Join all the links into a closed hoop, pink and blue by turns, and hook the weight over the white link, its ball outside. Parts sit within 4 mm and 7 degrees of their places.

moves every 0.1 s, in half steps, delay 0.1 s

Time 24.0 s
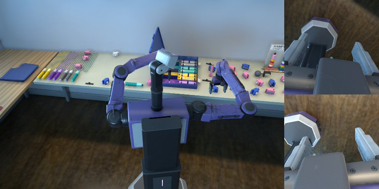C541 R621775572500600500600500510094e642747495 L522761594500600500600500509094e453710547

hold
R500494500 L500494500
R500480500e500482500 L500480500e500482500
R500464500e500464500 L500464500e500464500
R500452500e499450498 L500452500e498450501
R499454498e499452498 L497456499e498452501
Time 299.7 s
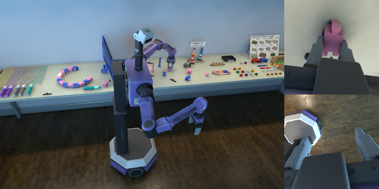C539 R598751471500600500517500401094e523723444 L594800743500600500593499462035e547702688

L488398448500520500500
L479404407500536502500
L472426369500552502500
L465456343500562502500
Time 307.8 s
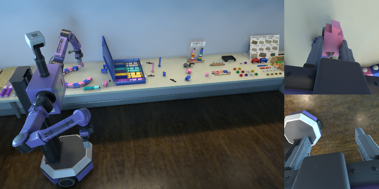C539 R428751441500600500516500401094e353723415 L336785731501600498496498400034e343680667

hold
L492498510502500502500
hold
hold
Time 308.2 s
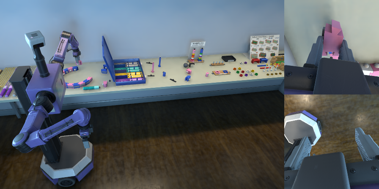C539 R428751441500600500516500401094e353723415 L331785737500600499496499400034e342682669

hold
L502522500500498500500
L504542498500494500500
L504552498
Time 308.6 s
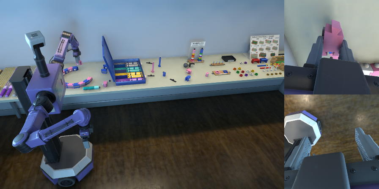C539 R428751441500600500516500401094e353723415 L331786737500600499496499400034e342683670

L502548498
L500546500
L498550498
L498554500
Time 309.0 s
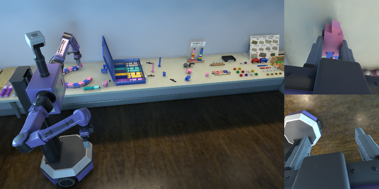C539 R428751441500600500516500401094e353723415 L331794736500600499498499400034e342688672

L500554500
L500540500
hold
hold
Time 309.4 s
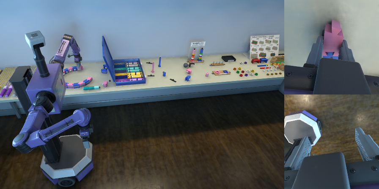C539 R428751441500600500516500401094e353723415 L331803736500600499498499400034e341692675

hold
hold
hold
L500500500500500500515
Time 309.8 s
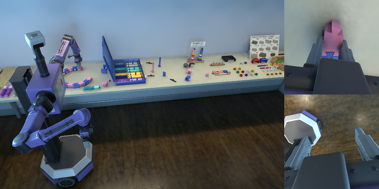C539 R428751441500600500516500401094e353723415 L331803736500600499498499400034e341692675

hold
L500500500
hold
L500486500
L500458500
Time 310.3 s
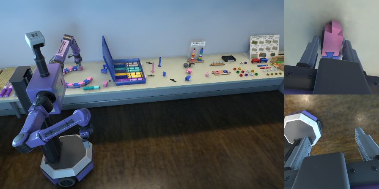C539 R428751441500600500516500401094e353723415 L331803736500600499498499400049e341692674

L522438503500496500500
L558432506500492500500
L600446511500486500500
L632468514500482500500e564504482
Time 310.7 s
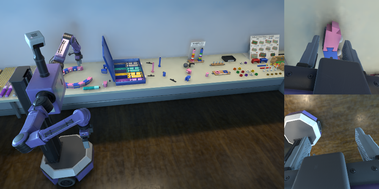C539 R428751441500600500516500401094e353723415 L339793737500600500502500400049e345687671

L649486516500478500500e570522488
L655494516500478500500e570534492
L655496516500478498500e566542496
L653496516500478498500
